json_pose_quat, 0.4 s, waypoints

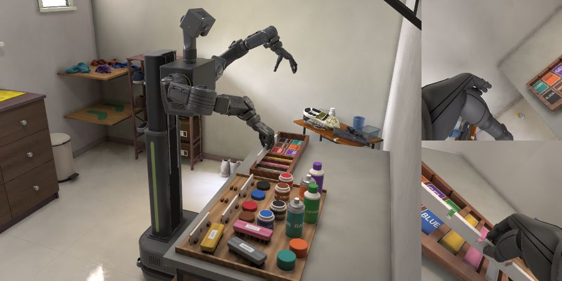R 474 -132 108, 5 -1 -100, 100 -1 5, 1, tips 13 32 104, 20 46 105, 5 46 105, -9 36 47, -19 35 42. L 429 331 345, 0 0 -100, -100 0 0, 81, tips 13 10 103, 18 -89 104, 3 -90 105, -11 -90 102, -24 -88 86. Base. Camera 841 -1594 734, -37 85 -37, 92 39 0
{"right": {"position": [0.474, -0.132, 0.108], "rotation": [0.020, 0.709, 0.705, 0.016], "gripper": 0.001, "thumb": [0.013, 0.032, 0.104], "index": [0.020, 0.046, 0.105], "middle": [0.005, 0.046, 0.105], "ring": [-0.009, 0.036, 0.047], "little": [-0.019, 0.035, 0.042]}, "left": {"position": [0.429, 0.331, 0.345], "rotation": [0.000, 0.708, -0.707, -0.001], "gripper": 0.081, "thumb": [0.013, 0.010, 0.103], "index": [0.018, -0.089, 0.104], "middle": [0.003, -0.090, 0.105], "ring": [-0.011, -0.090, 0.102], "little": [-0.024, -0.088, 0.086]}, "base": [0.000, 0.000, 0.000]}

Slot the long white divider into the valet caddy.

{"right": {"position": [0.510, 0.050, 0.101], "rotation": [0.020, 0.708, 0.706, 0.019], "thumb": [0.015, 0.050, 0.097], "index": [0.018, 0.037, 0.101], "middle": [0.005, 0.037, 0.101], "ring": [-0.009, 0.036, 0.046], "little": [-0.018, 0.035, 0.042]}, "left": {"position": [0.429, 0.332, 0.344], "rotation": [0.000, 0.707, -0.707, -0.001]}}
